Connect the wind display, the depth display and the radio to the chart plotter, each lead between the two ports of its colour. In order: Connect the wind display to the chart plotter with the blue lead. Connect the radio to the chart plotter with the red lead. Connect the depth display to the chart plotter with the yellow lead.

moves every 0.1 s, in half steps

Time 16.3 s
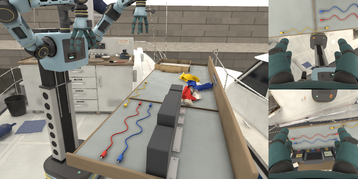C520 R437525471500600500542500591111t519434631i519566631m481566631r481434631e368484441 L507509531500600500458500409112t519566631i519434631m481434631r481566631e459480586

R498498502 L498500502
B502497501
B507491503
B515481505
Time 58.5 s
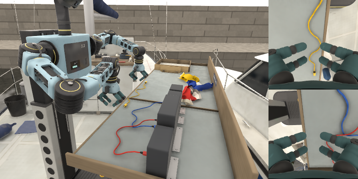C520 R471598458500600501595500467026t519479609i519521609m481521609r481479609e446554385 L506598562500600500405500533025t519521609i519479609m481479609r481521609e447523606

L499502506 B499552500
B499557500
B499560500
B498561500
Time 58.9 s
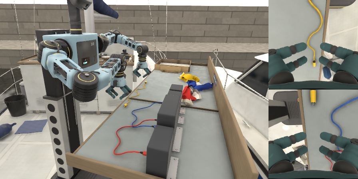C520 R477598478500600500595500467026t519479609i519521609m481521609r481479609e453554406 L513598583500600500405500533025t519521609i519479609m481479609r481521609e454524627

B498559500
B499554500
B499547500
B499539500
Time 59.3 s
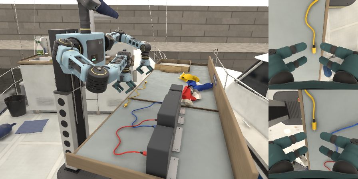C520 R484598500500600500595500467026t519479609i519521609m481521609r481479609e459554428 L519598604500600499405500533025t519521609i519479609m481479609r481521609e460523649

B499529500
B500517500
hold
hold
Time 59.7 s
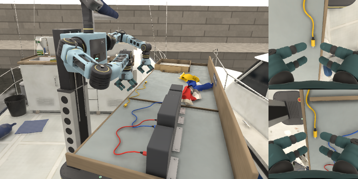C520 R486598508500600500595500467026t519479609i519521609m481521609r481479609e461554436 L521598613500600499405500533025t519521609i519479609m481479609r481521609e462524657

hold
hold
hold
hold
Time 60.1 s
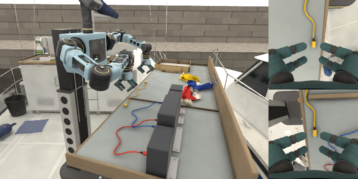C520 R486598507500600500595500467026t519479609i519521609m481521609r481479609e461554436 L521598612500600500405500533025t519521609i519479609m481479609r481521609e462523657

hold
hold
R499532494 L497530497
R501566496500498500500 L496564499
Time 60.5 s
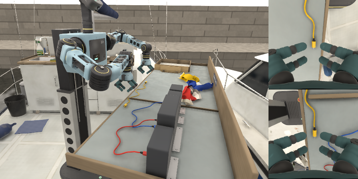C520 R486600507500600500595500467026t519479609i519521609m481521609r481479609e461554436 L521600612500600500405500533025t519521609i519479609m481479609r481521609e463524657

R503598495500496500500 L496596501
R505608495 L496608501502500500500
R503602493500496500500 L496600501
R501588494 L496586499
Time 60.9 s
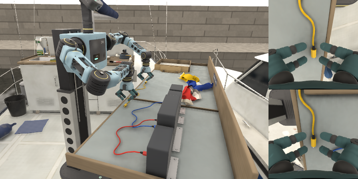C520 R487614507499600500595501469026t519479609i519521609m481521609r481479609e458560436 L521614612499600500405499532025t519521609i519479609m481479609r481521609e467527656

R497566497 L496564499
R498546498 L496546499
R498528498 L498526498
R498514498
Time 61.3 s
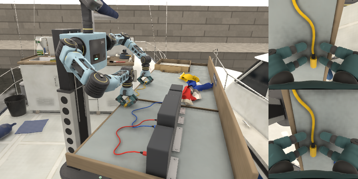C520 R487623507499600500595500470025t519479609i519521609m481521609r481479609e457563437 L521623612500600500405499533025t519521609i519479609m481479609r481521609e470530655

hold
L498502498m500501500
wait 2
Rt500505500i500495500m500495500r500505500 Lt500495500i500505500m500505500r500495500
hold
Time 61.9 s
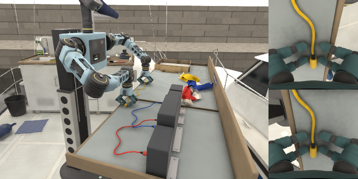C520 R487623507500600500595500470021t519482609i519519609m481519609r481482609e456563437 L521623612500600500405500533021t519518609i519482609m481481609r481519609e470530655

Rt500505500 Lt500495500m500505500r500495500
Rt500505501i500496501m500496501r500504501 Lt500495500i500504500m500505500r500495500
Rt500504501i500496501m500496501r500504501 Lt500496501i500504501m500505501r500495501
Rt500505501i500496501m500496501r500504501 Lt500496501i500504501m500504501
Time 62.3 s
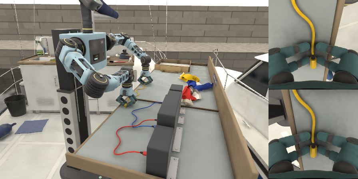C520 R487623507500600500595500470010t519488609i519514609m481515609r481486609e456563437 L521623612500600500405500533010t519513609i519486609m481486609r481514609e471530655

Rt500505500i500495500m500501500r500499500 Lt500496500i500504500m500499500r500501500
Rt500505500i500495500m500501500r500499500 Lt500495500i500505500
Rt500505500i500495500 Lt500495500i500505500
Rt500505500i500495500 Lt500495500i500505500
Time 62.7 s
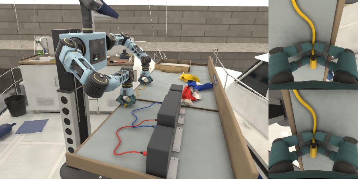C520 R487623507500600500595500470001t519493609i519510609m481515609r481485609e456563437 L521623612500600500405500533001t519508609i519491609m481485609r481515609e471530655

Rt500505500i500495500 Lt500495500i500505500
R500504498500500500500t500504497i500494496m500494497r500506497 Lt500499500i500501500m500501500r500499500
Rt500511490i500483485m500483487r500517487 Lt500493494i500512491m500512492r500488492
R500504498t500516482i500476473m500476476r500524476 Lt500487487i500520480m500521482r500479482
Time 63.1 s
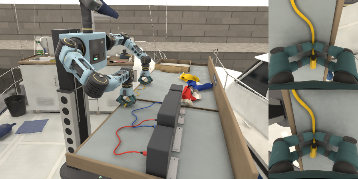C520 R487623507500600501595500470000t519495608i519508608m481513608r481488608e456563437 L521623612500600500405500533000t519506609i519492609m481487608r481513608e470530655

Rt500517481i500475471m500476473r500524474 Lt500483482i500524471m500524474r500476474
Rt500515484i500478474m500476475r500523475 Li500523473m500523476
R496488499t500515485r500523476 L498488498t500485484i500521476
R498470498 L498468498t500485485i500521477r500477476
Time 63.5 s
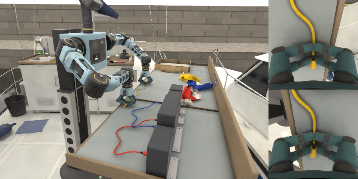C520 R487623507500600500595500470000t519495607i519507607m481513607r481489607e456563437 L521623612500600500405500533000t519505607i519494606m481489607r481512607e470530655

R503450495500494500500 L503448493500506500500
R510434491500484500500e517464494 L507434484500516500500
R520432487500468500500 L516430472500532500500
R531436483500448500500 L524434462500550500500
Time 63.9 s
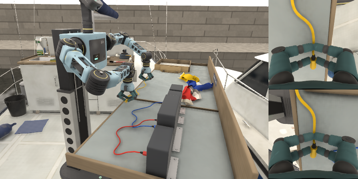C520 R488615506500600500597500476000t519495607i519507607m481513607r481489607e458559435 L522615611500600500408500539000t519505607i519494606m481489607r481512607e469528655

R538442479500434500500 L530440452500564500500
R544444476500426500500 L535444447500574500500
R545448473500422500500 L536448442500578500500
R545450473500422500500 L536452442500578500500
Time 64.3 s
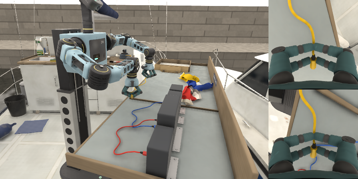C520 R495606502500600500599500512000t519495607i519507607m481513607r481489607e460553434 L527606603500600500427500568000t519505607i519494606m481489607r481512607e474531654

R545456473500420500500 L536456442500578500500
R543462474500420500500 L536462442500578500500
R546466475500420500500i500478475 L536466442500578500500
R544468476500422498500 L534468443500578500500
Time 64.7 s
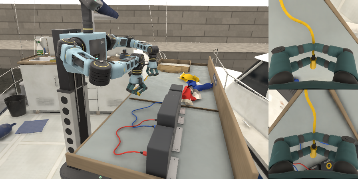C520 R503600498499600500583501556000t519496607i519506607m481513607r481489607e462548433 L534600593500600500466499594000t519505607i519495606m481489607r481512607e481536650

R546470475502422498500 L534468443498578500500
R543470474500422498500e508470500 L535470445500578500500e553518463
R545470473500420500500e511470504 L536470444500578500500
R543470474500420500500e512472506 L536470442500580498500
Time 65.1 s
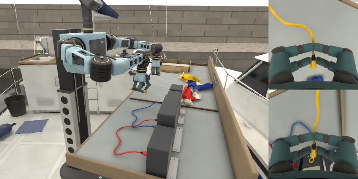C520 R509596495500600500558500581000t519496607i519506607m481513607r481489607e463544433 L539596586499600500501500600000t519505607i519495606m481489607r481512607e489539644

R536474479500432500500e510480506 L530474452500566498500
R523484484e504484501 L517482467500544498500
R510490491500476498500e502494502
Re500498500
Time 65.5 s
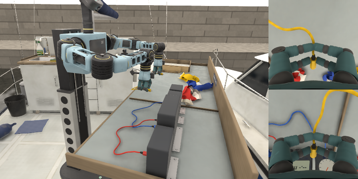C520 R514593492499600500532500595000t519496607i519506607m481513607r481489607e464541434 L543593580500600500529500596000t519505607i519495606m481489607r481512607e495540640

hold
hold
hold
B500496500
B500485500
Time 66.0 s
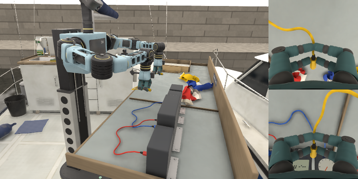C520 R514592492500600500531500595000t519496607i519506607m481513607r481489607e464541434 L543592580500600500530500595000t519505607i519495606m481489607r481512607e495540639

B500469500
R494500491 B500454500
B499444500
R493500495502500500500 B499440500
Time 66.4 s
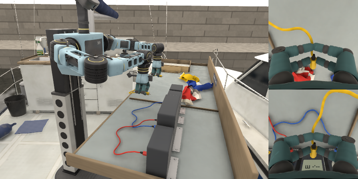C520 R509593475500600500531500595000t519496607i519506607m481513607r481489607e458541417 L538592563500600500530500595000t519505607i519495606m481489607r481512607e489540624

B499445500
B500455500
L505504505 B500469500
B500485500
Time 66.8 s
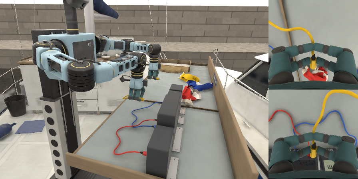C520 R502593456500600501531499595000t519496607i519506607m481513607r481489607e453541400 L531592544500600500530500595000t519505607i519495606m481489607r481512607e483540605

hold
hold
hold
hold
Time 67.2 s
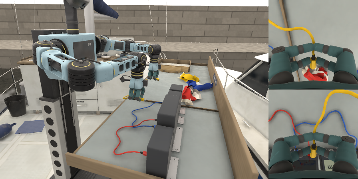C520 R503592458500600500531500595000t519496607i519506607m481513607r481489607e452541399 L531593546500600500530500595000t519505607i519495606m481489607r481512607e483540605

hold
hold
hold
hold
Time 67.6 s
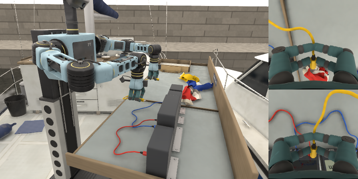C520 R502593457500600500531500595000t519496607i519506607m481513607r481489607e452541399 L531592545500600500530500595000t519505607i519495606m481489607r481512607e483540605

hold
hold
hold
R497506480 L492506465
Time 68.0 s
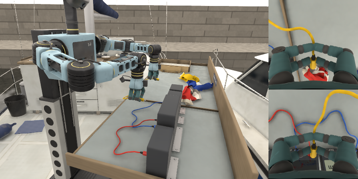C520 R502593457500600500531500595000t519496607i519506607m481513607r481489607e452541399 L531593545500600500530500595000t519505607i519495606m481489607r481512607e483540605

R497514462500498500500 L488514429
R498524437 L480522388500498498500
R498530420500496500500 L477528357
R498534412500496498500 L474532342
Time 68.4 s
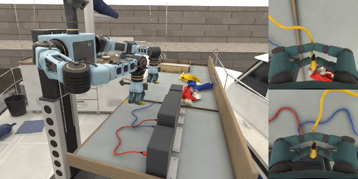C520 R502595450500600500530500595000t519496607i519506607m481513607r481489607e448542395 L529595532500600500530500596000t519505607i519495606m481489607r481512607e489544597

R499536408500496498500 L472534334500498498500
R499536408500496498500 L470536333e557536372
R499536408498496498500 L469536331497498497500e549530364
R497536408498496498500 L471536330497498497500
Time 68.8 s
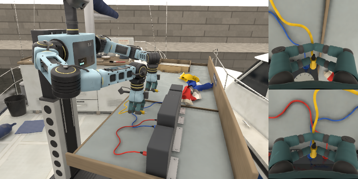C520 R503600438500600501528499596000t519496607i519506607m481513607r481489607e441544389 L526600510501600500529499596000t519505607i519495606m481489607r481512607e498550578

R498536410498496500500 L472534334
R501536414500496500500 L476534343500498498500
R507536423 L482536360
R519540438 L502542391
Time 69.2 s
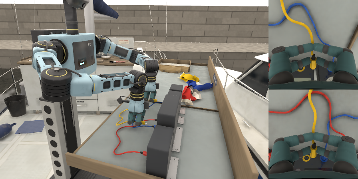C520 R503606424500600500526500597000t519496607i519506607m481513607r481489607e436545385 L522606485501600500528499596000t519505607i519495606m481489607r481512607e501554556

R531546456 L517546424
R534542472 L529544456
R531536485 L530538479
R521524493 L523526493
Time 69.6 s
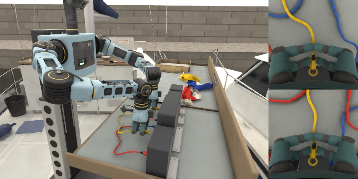C520 R507613416500600501525499597000t519496607i519506607m481513607r481489607e437547387 L524613472502600501527499596000t519505607i519495606m481489607r481512607e500555545

hold
hold
L500500502498500498500
hold
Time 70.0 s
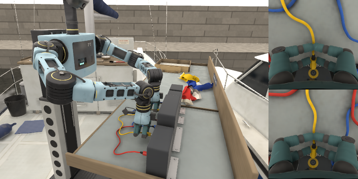C520 R509615415500600500525500597000t519496607i519506607m481513607r481489607e438548388 L526615471502600500528500596000t519505607i519495606m481489607r481512607e499556544

hold
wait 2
R498496502 L499498504
R499496504
hold
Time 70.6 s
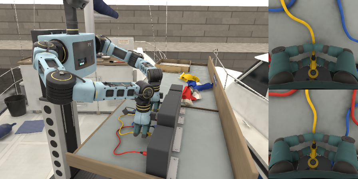C520 R509615415500600500525500597000t519496607i519506607m481513607r481489607e438548388 L526615472502600499527500596000t519505607i519495606m481489607r481512607e499556544

L501500504
hold
hold
L498498502
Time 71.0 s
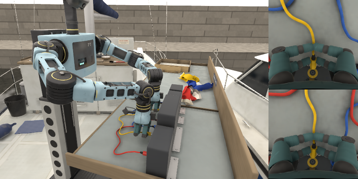C520 R509615416500600500525500597000t519496607i519506607m481513607r481489607e438548388 L527615472502600499527500596000t519505607i519495606m481489607r481512607e499556544

hold
R502498500 L500498500500498500500
R508500498498500498500 L506498499
R516500496 L514498497500498502500
R525500494 L523498495
